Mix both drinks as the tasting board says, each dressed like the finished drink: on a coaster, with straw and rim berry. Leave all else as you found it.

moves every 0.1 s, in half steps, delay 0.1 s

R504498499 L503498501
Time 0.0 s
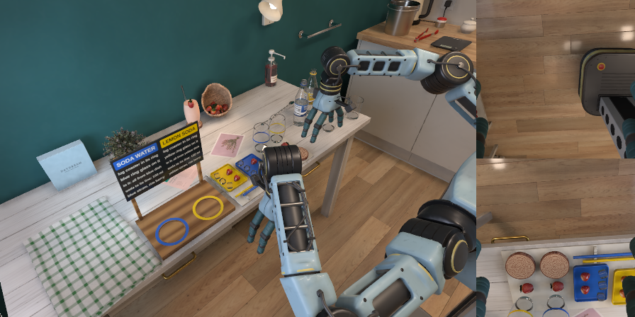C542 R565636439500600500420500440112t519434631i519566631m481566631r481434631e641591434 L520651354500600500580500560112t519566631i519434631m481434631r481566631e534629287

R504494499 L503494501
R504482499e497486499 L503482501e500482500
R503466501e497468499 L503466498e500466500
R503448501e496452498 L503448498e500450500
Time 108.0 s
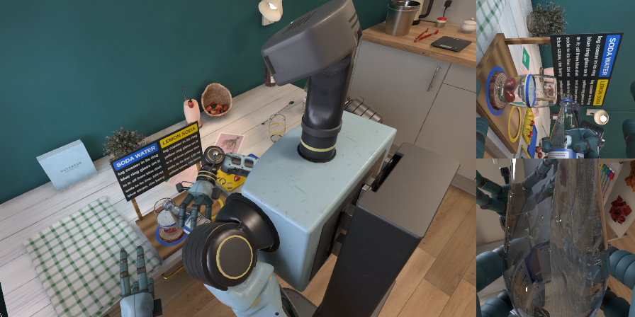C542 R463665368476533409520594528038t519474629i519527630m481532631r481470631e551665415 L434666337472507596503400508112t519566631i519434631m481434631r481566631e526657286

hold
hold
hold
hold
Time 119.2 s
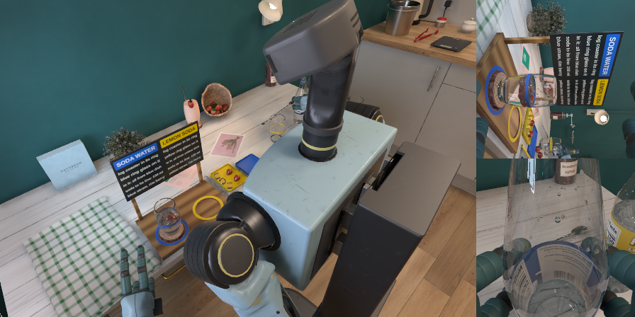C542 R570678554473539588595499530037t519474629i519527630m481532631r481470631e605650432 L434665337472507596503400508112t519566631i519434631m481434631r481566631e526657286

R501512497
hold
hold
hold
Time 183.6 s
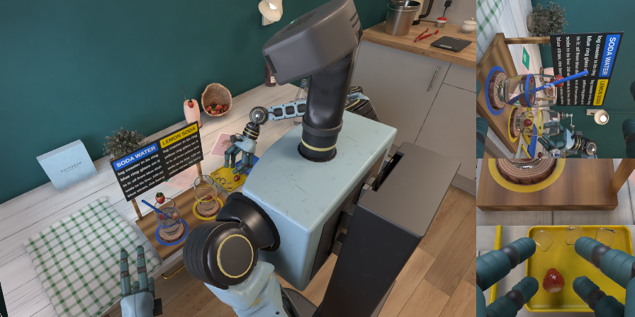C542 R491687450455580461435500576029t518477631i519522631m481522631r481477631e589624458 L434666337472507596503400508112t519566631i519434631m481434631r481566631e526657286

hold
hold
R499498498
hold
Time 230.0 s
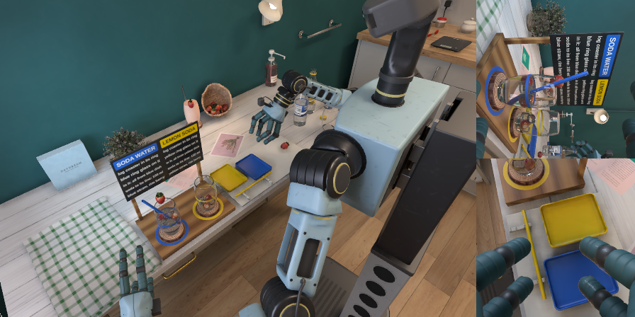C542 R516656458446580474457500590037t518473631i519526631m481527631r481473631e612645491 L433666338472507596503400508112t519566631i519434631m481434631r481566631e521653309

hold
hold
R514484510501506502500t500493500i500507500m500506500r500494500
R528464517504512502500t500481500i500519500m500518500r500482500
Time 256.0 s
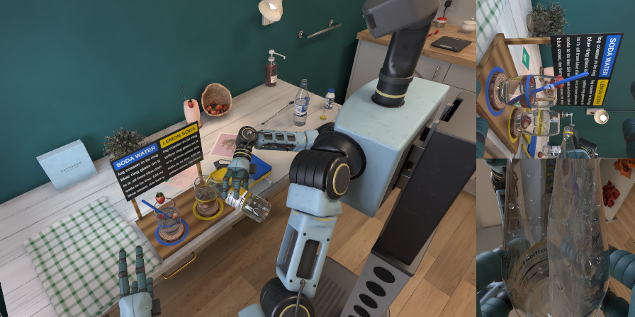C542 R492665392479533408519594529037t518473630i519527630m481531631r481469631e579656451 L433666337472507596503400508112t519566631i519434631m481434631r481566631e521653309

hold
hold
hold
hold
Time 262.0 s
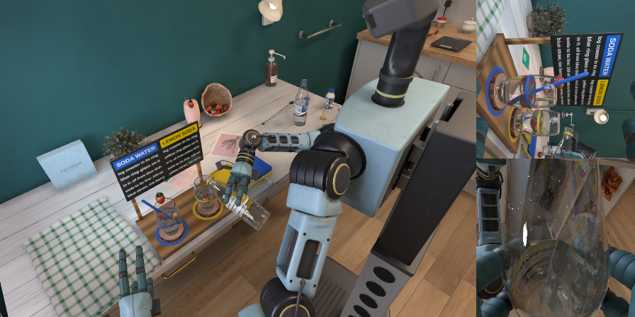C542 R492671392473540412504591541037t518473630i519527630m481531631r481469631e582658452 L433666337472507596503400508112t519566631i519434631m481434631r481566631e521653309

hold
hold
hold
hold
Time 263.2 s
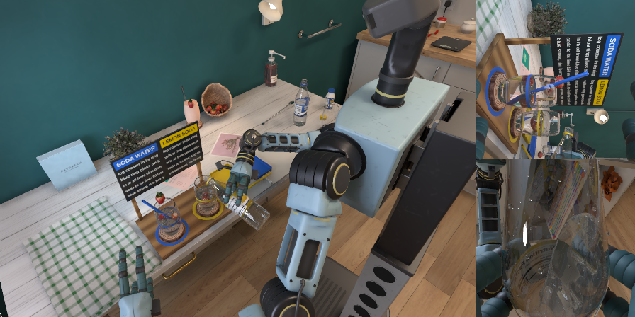C542 R492671392473540412503591541037t518473630i519527630m481531631r481469631e582658452 L433666337472507596503400508112t519566631i519434631m481434631r481566631e521653309

R528486481522502526500
R538480474530500537500e537520509
R546468469536500546500
R551460472539500551500
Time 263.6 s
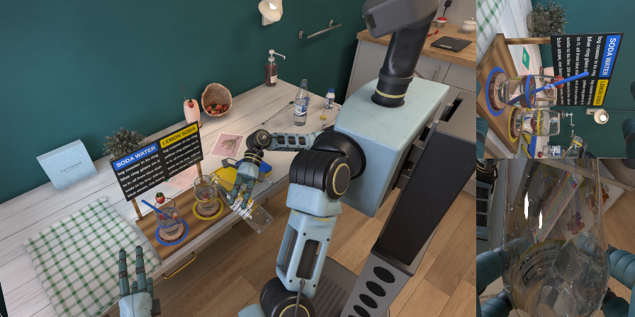C542 R496669389465547419489584553037t518473630i519527630m481531631r481469631e586660454 L433666337472507596503400508112t519566631i519434631m481434631r481566631e521653309

R559448508538504542500
R564438556535512530500e548504552
R565430606529518514500e549494566
R563426639525522505500e548486574
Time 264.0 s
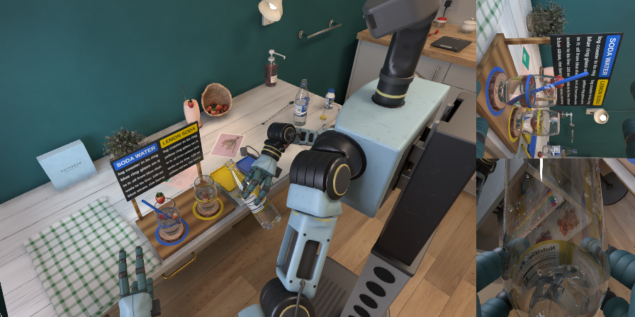C542 R505660392450554433474565572037t518473630i519527630m481531631r481469631e594662459 L433666337473507596503400508112t519566631i519434631m481434631r481566631e521653309

R561426654522524500500
R560426660521524498500
R560426660519524497500
R560426660521524495500e545458573
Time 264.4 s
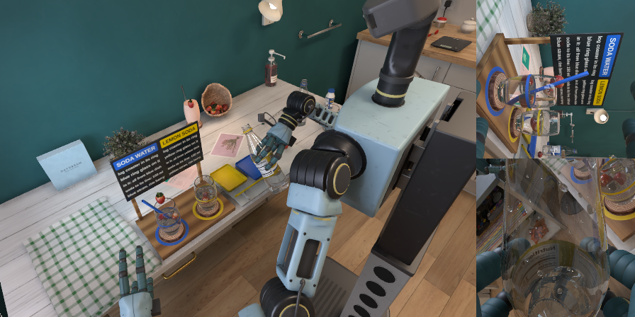C542 R515648419440561448484554583037t518473630i519526630m481531631r481469631e604659473 L433666337473507596503400508112t519566631i519434631m481434631r481566631e521653309

R560426660521526495500e546454568
R560428660522526497500e550452563
R560428660521526498500e552448562
R561426661521526498500e551446554
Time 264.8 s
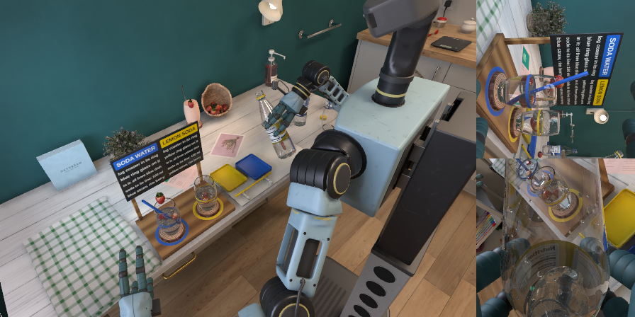C542 R525636447434567466498543590037t518473630i519526630m481531631r481469631e612651485 L433666337473507596503400508112t519566631i519434631m481434631r481566631e520653309

R561426661519526497500e550444548
R561424661521526495500e546444543
R563426660522526497500
R567428660522528497500
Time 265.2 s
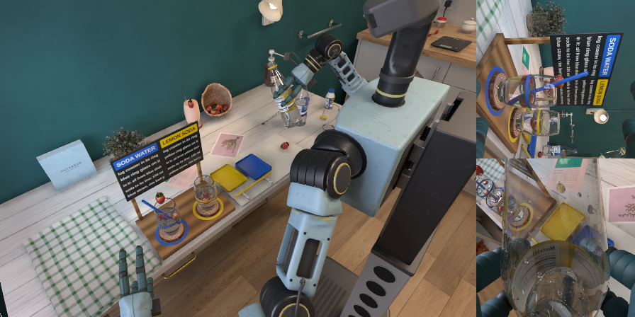C542 R535624474432571485512532594037t518473630i519526630m481531631r481469631e622642493 L433666337472507596503400508112t519566631i519434631m481434631r481566631e520653309

R578438657523530499500e582436524
R590446654525532498500e594440514
R605460648524530500500e599464493
R617472640519526504500e584498474
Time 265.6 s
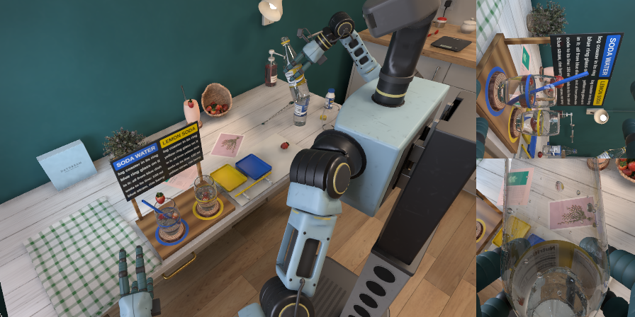C542 R548614502431572507528518594037t518473630i519526630m481531631r481469631e634632498 L433666338473507596503400508112t519566631i519434631m481434631r481566631e520653309

R632490630517522508500e568536454
R641504619516522509500e549558445
R654522606516522509500e548566431
R659534595516522509500e543566425
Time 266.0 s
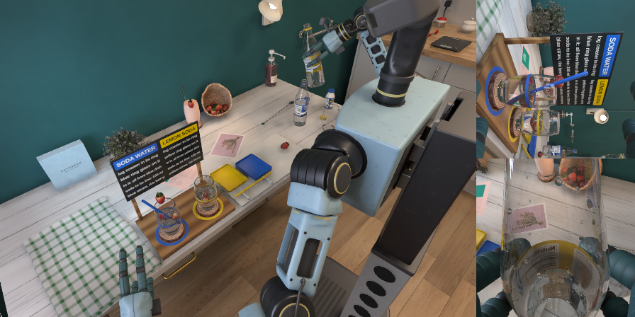C542 R573613526429566525541510591036t518473630i519526630m481531631r481469631e648639488 L433666338472507596503400508112t519566631i519434631m481434631r481566631e520653309

R658548594518524509500e531566421
R649562595518524509500
R621586604517524510500
R586608613517524510500
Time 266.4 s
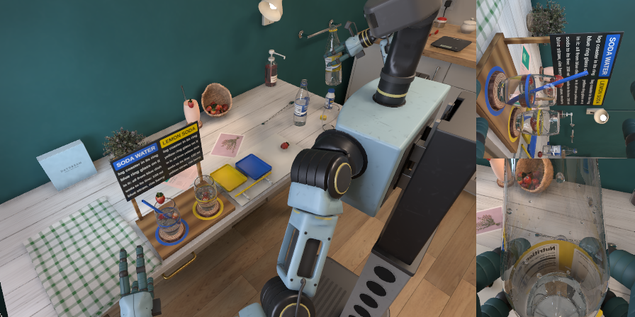C542 R595620541429559539550504586036t518474630i519526630m481531631r481469631e652648478 L434665338472507596503400508112t519566631i519434631m481434631r481566631e520653309

R537628615515520512500
R496638612512518511500t500513497r500526493e459542468
R460644605511514509500e446536484
R438642598508514509500e436530498
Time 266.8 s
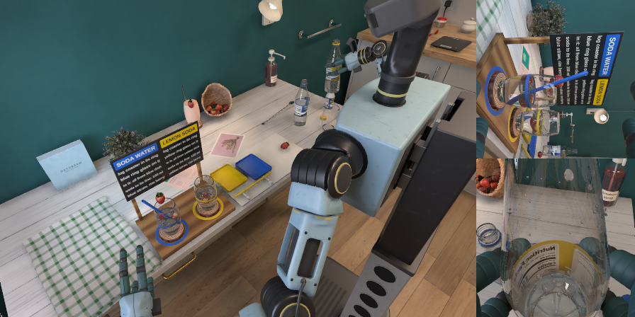C542 R601641561430550551559500581036t518474630i519526630m481531631r481469631e648656470 L434665338472507596503400508112t519566631i519434631m481434631r481566631e520653309

R427636588507512507500e434522506
R430626579507510507500e434516513
R446610559506508505500e445510511
R464596539505506504500
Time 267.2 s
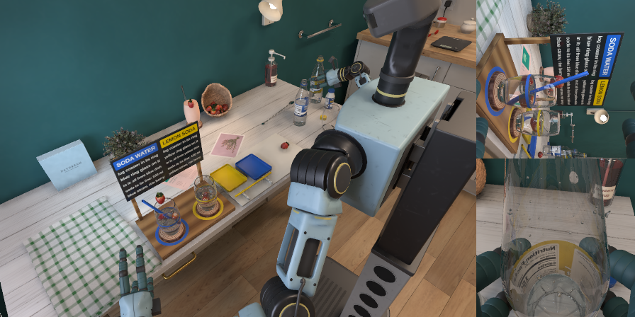C542 R589664576431544557564499577036t518474630i519526630m481531631r481469631e637660471 L433666338472507596503400508112t519566631i519434631m481434631r481566631e520653309

R482576520
R495562506
R500544500
R502532496
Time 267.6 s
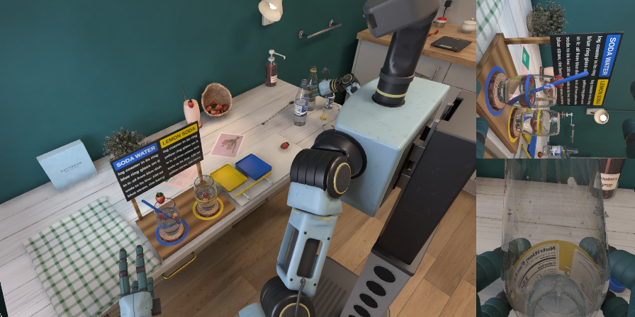C542 R585677580432542560565498576036t518474630i519526630m481531631r481469631e632661472 L433666338472507596503400508112t519566631i519434631m481434631r481566631e520653309

hold
hold
hold
hold
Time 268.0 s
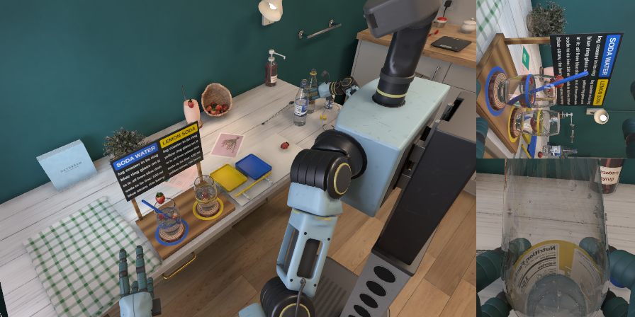C542 R585679580432542560565498576036t518474630i519526630m481531631r481469631e632661472 L433666337472507596503400508112t519566631i519434631m481434631r481566631e520653309

R502500499
hold
hold
hold
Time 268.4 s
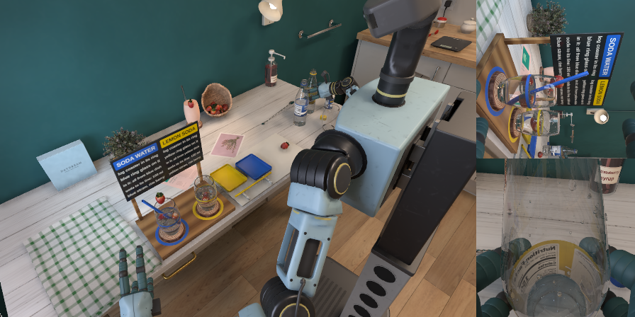C542 R585679580432542560565498576036t518474630i519526630m481531631r481469631e632661472 L433666338472507596503400508112t519566631i519434631m481434631r481566631e520653309

R502500499t500511498i500482495m500478494r500523494
Rt500504499i500493498m500490498r500510498
Rt500499500i500501500m500501500r500499500
Rt500497500i500503500m500503500r500497500
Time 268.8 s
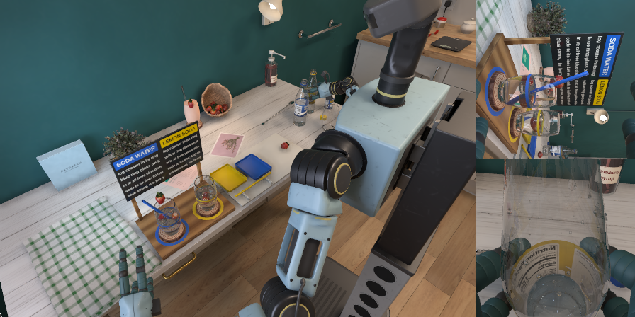C542 R585679580432542560565499576038t518473630i519527630m481532631r481469631e632661472 L433666338472507596503400508112t519566631i519434631m481434631r481566631e520653309

Rt500496500i500504500m500504500r500496500
Rt500485501i500515501m500513500r500486500
Rt500476500i500525500m500522499r500480499
Rt500482501i500526499m500516500r500486500
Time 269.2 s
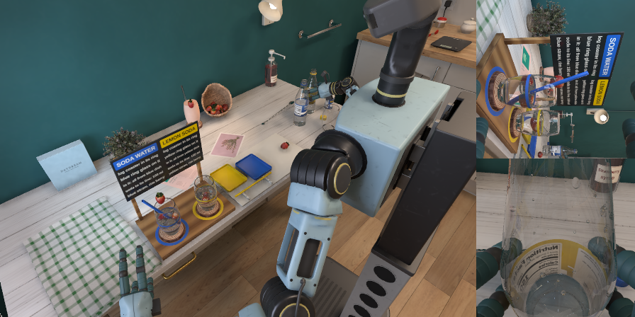C542 R585680580432543560565499576058t518463631i519536631m481540631r481460631e632661472 L433666338472507596503400508112t519566631i519434631m481434631r481566631e520653309

Rt500492500i500514499m500506500r500493500
Ri500502500r500499500
Ri500496501
R515492490501500502500
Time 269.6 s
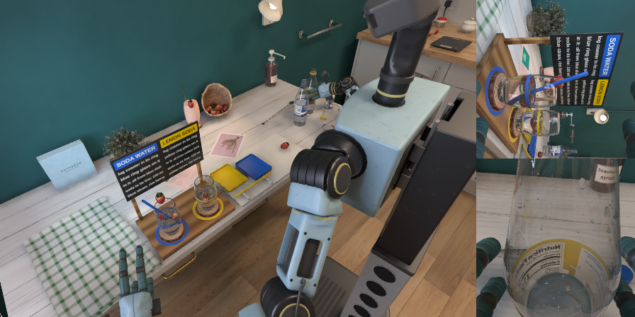C542 R585680580432542560565499576088t518450631i519554630m481551631r481450631e632661472 L433666338472507596503400508112t519566631i519434631m481434631r481566631e520653309

R531484474
R552468448
R564452423500500500500t500504500i500497500m500496500r500504500e549518433
R553438396501494487500t500513500i500488500m500488500r500512500e557516423
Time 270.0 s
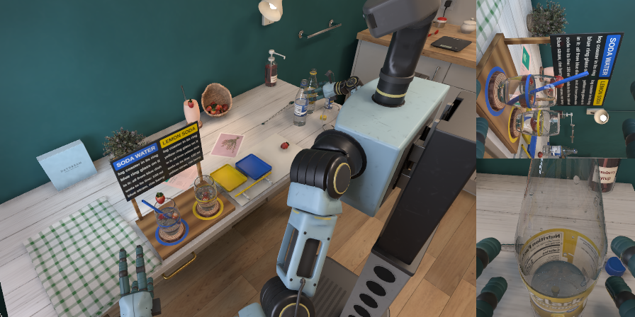C542 R591676575432542560566499575085t518450631i519551631m481551631r481450631e635662468 L433666338472507596503400508112t519566631i519434631m481434631r481566631e520653309

R527432376502486474500t500513500m500488500r500512500e558508425
R501432362503480462500t500512500i500489500m500488500r500512500e559498431
R486432355504478459500t500512500i500489500m500488500r500512500e558490439
R474438351504478459500t500512500i500488500m500488500r500512500e553488447
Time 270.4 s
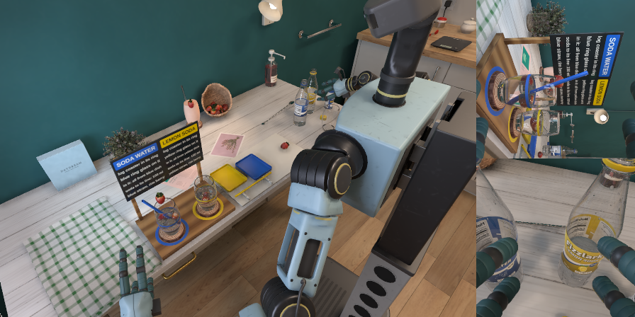C542 R595665554435551556559488580058t518465631i519539631m481538631r481463631e645664455 L433665337472507596503400508112t519566631i519434631m481434631r481566631e520653309

R463444349502478460500t500512500i500488500m500488500r500512500e547486459
R438458366501474458500t500511500i500488500m500488500r500512500e537482497
R415474389500468457500t500505500i500488500m500489500r500510500e523476545
R393494406496464459500t500504500i500494500m500494500r500505500e508474584
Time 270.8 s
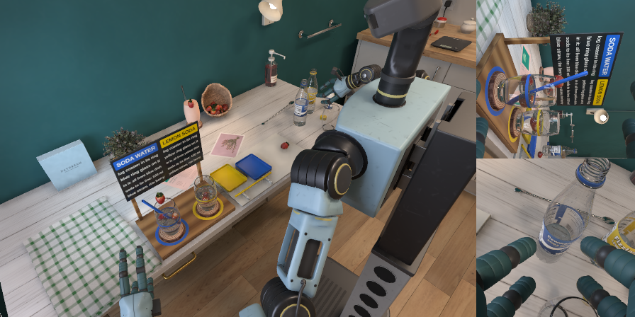C542 R588656529443565550544473586030t518479631i519525631m481524631r481477631e653662447 L434666337472507596503400508112t519566631i519434631m481434631r481566631e520653309

R382512411494460463500i500494500m500496500r500504500e489476602
R380524405492462467500t500505499i500495498m500495498r500506498e471480600
R383530396493464471500t500501500i500498500m500498500r500502500e452486590
R393532384494468473500e446482585
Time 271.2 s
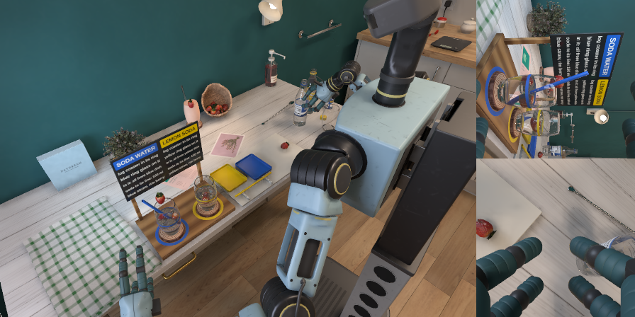C542 R568659513450579536518469593019t518483631i519518631m481518631r481483631e652658462 L433666338472507596503400508112t519566631i519434631m481434631r481566631e520653309

R402534373495468475500e446468592
R417536363492468474500e444456596
R428540358492466474500e427456588
R427542364491466472500e394468575
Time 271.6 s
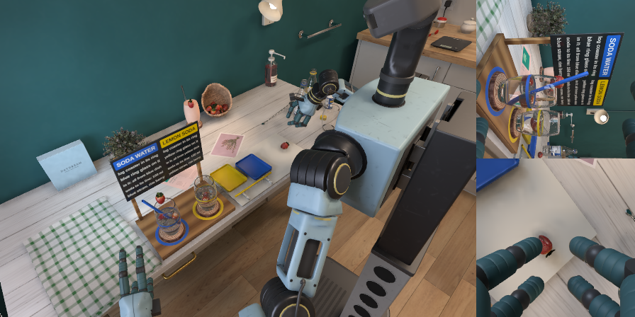C542 R550665490457587525495471595020t518482631i519518631m481518631r481482631e643654477 L433666337472507596503400508112t519566631i519434631m481434631r481566631e520653309

R414544373491464472500e362474557
R400544382491464470500e339470544
R389542387491464470500e328458527
R386542389493464471500e326456504
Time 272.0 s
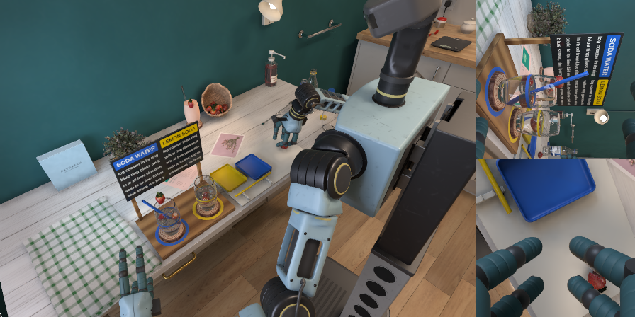C542 R535673468470594513472478593020t518482631i519518631m481518631r481482631e621649488 L433666338472507596503400508112t519566631i519434631m481434631r481566631e521653309

R387542391493464471500
R387542391493464471500
R389540389493464471500
R396538397494466473500
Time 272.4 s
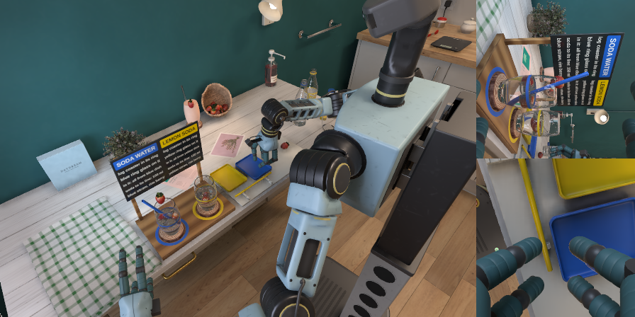C542 R515680449486599505450489586020t518482631i519518631m481518631r481482631e592643485 L433666337472507596503400508112t519566631i519434631m481434631r481566631e521653309

R407534409493468476500e384472397
R433536434496478483500
R459538458
R482530481
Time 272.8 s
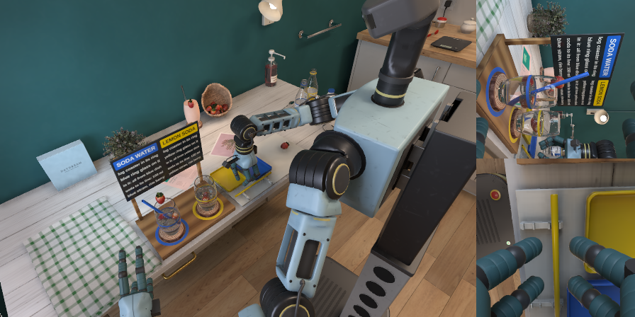C542 R501687434501600500435500576020t518482631i519518631m481518631r481482631e571639469 L433666337472507596503400508112t519566631i519434631m481434631r481566631e521653309

R494518495499498503500
hold
hold
hold
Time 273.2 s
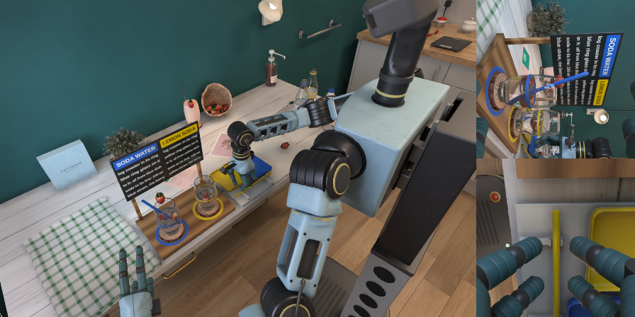C542 R499690433500600500434500575020t518482631i519518631m481518631r481482631e569639465 L433666337472507596503400508112t519566631i519434631m481434631r481566631e521653309

hold
hold
R500514500
R499532498
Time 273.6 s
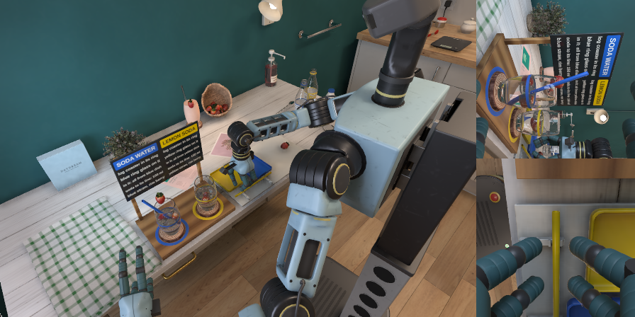C542 R499690433500600500434500575020t518482631i519518631m481518631r481482631e569639465 L433666337472507596503400508112t519566631i519434631m481434631r481566631e521653309

R499540498
R499538498500502500500
R500534500
R502530499
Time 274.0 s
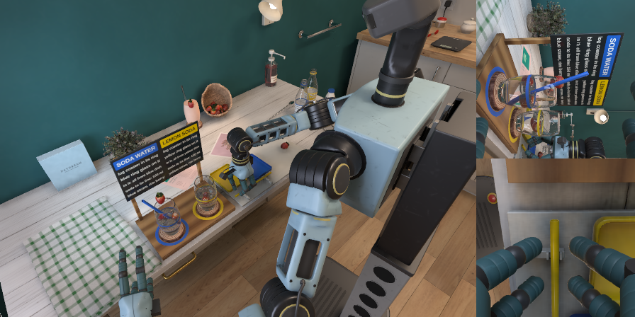C542 R498697433500600500435500576020t518482631i519518631m481518631r481482631e569640463 L433666337472507596503400508112t519566631i519434631m481434631r481566631e521653309

R503518501
R503508501
hold
Rt500505500i500494500m500495500r500505500
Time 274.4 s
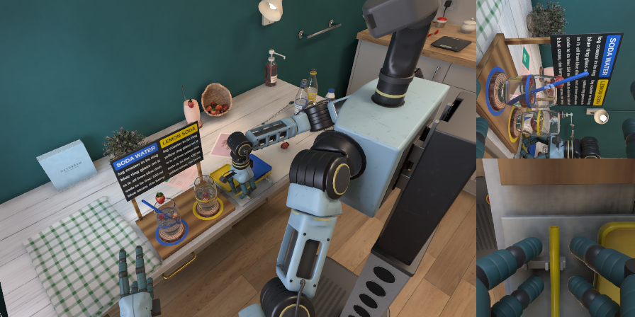C542 R498700433500600500435500576020t518482631i519518631m481518631r481482631e569641462 L433666337472507596503400508112t519566631i519434631m481434631r481566631e521653309

R503498501
Rt500505500i500494500m500495500r500505500
Rt500505500i500494500m500494500r500505500
Rt500505500i500494500m500495500r500505500
